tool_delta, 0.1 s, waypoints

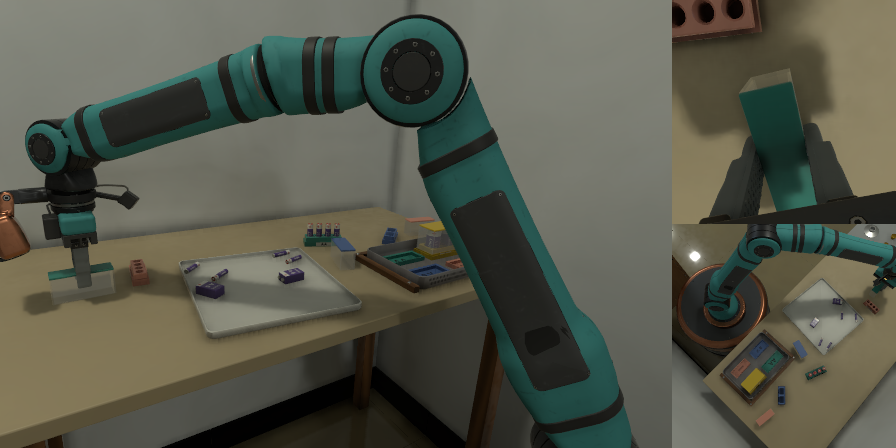R -420 330 691, 0 100 0, 58 0 -82, 30. Camera 367, 2 29 96, 100 -6 0

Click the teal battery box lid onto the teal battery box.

R500500494499499500491
